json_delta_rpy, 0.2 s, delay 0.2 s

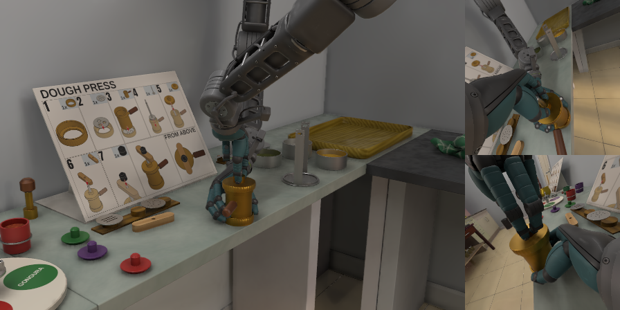R 226 168 781, -14 80 -58, 98 18 1, 57, tips 15 10 124, 24 79 125, 6 86 125, -10 43 56. L 227 166 868, -4 0 -100, 39 92 -2, 17, tips 15 -30 124, 24 -62 125, 7 -62 124, -10 -43 56. Base. Camera 530 1165 1215, -27 -92 -28, -96 27 1

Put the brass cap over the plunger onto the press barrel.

{"right": {"grip": 0.44}, "left": {"position": {"x": 0.2, "y": 0.4, "z": -0.1}, "rotation": {"roll": 0.0, "pitch": 0.0, "yaw": -22.9}, "grip": 0.02}}
